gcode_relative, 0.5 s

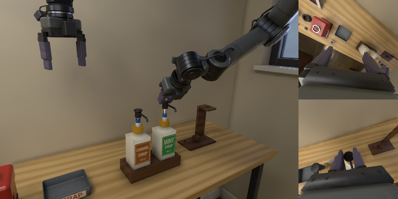R 391 31 283, 71 10 -69, 14 -99 0, 30. L 326 369 429, 4 0 -100, 59 -81 2, 94. Base. Camera -289 283 485, 93 -26 -27, -26 -97 2

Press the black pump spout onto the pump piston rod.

T1 G91 G1 X-0.8 Y-0.2 Z-8.6 A0.0 B0.0 C0.0 S0.1
